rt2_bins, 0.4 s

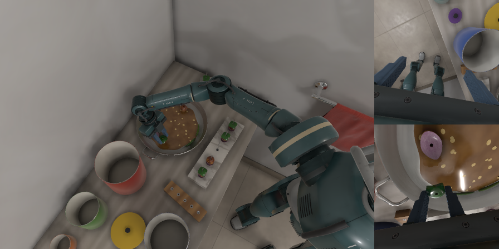R 372 -547 68, -22 34 -92, -86 -51 2, 32. L 481 -11 302, 0 0 -100, 0 -100 0, 110. Base. Camera 474 -89 1083, -20 -41 -89, -91 42 1

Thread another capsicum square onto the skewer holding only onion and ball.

0 88 172 156 129 128 130 183 128 128 128 128 128 128 0 128 128 128
